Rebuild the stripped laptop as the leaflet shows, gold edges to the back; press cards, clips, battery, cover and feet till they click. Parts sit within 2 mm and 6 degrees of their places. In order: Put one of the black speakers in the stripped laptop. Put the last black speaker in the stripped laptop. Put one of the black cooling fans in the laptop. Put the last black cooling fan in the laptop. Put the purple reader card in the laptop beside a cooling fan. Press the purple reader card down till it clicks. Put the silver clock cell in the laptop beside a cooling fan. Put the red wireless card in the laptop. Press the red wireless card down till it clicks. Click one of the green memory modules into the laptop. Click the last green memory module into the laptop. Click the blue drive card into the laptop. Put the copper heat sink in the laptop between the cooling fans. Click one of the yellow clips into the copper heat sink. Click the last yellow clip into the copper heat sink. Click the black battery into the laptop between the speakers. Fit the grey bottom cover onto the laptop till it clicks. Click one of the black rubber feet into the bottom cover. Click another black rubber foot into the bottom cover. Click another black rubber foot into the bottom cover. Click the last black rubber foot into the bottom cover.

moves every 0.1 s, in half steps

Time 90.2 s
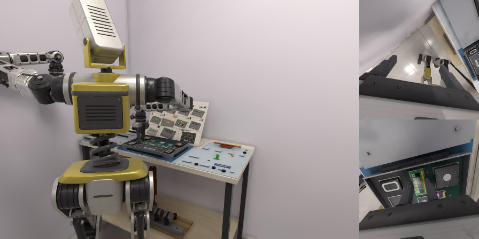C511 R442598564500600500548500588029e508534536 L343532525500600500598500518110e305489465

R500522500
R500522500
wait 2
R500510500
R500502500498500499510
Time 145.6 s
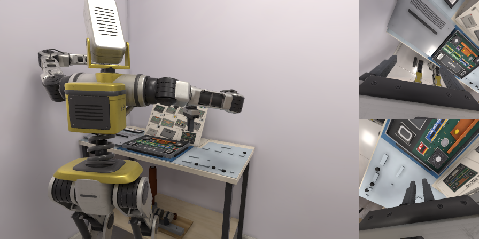C511 R519573532500600500466500594018e559523472 L396532568500600500599500486110e339481523

B500500420
L502500501 B500500418
B500500418
B500500418
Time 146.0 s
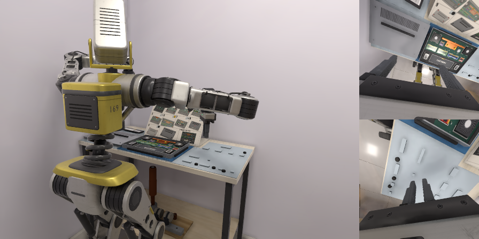C511 R537573508500600500490500599018e561523440 L427532573500600500593500462110e361481544

B500500420
B500500422
B500500426
B500500430
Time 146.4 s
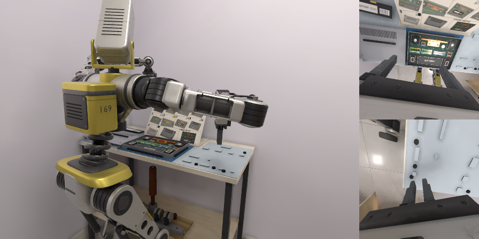C511 R549573481500600500513500599018e555523409 L456532571500600500581500441110e386481557

B500500435
B500500441
L497500501 B500500447
B500500455
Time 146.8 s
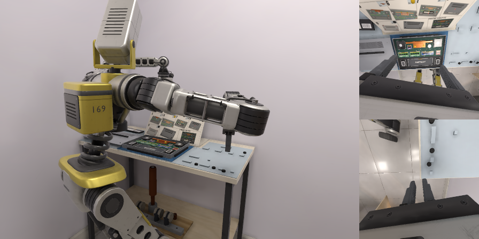C511 R553573459500600500531500595018e546523387 L478532564500600500569500428110e406481564

R501500503 B500500463
B500500471
B500500479
B500500488
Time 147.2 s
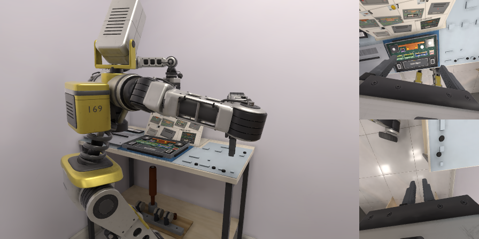C511 R554573448500600500540500592018e541523377 L489532559500600500562500422110e417481566

R499500502 L497500501
hold
hold
hold
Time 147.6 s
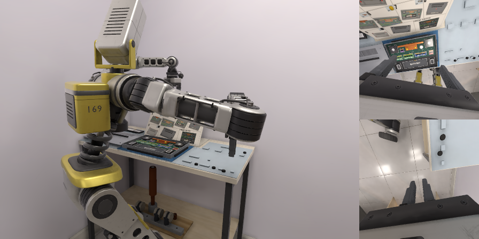C511 R554573448500600500540500592018e540523377 L489532559500600500562500421110e417481566

L486510514500490500500
L468524533500478500460
L449538553500462500460
L435548569500452500464
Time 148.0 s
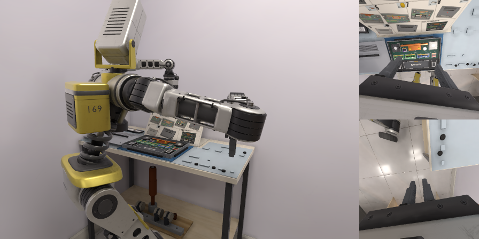C511 R554573448500600500540500592018e540523377 L483537566500600500573500432072e411484568

L425554578500446500500
L419558582500442500500e424534507
L417560586500440500500
L417560586500440500500
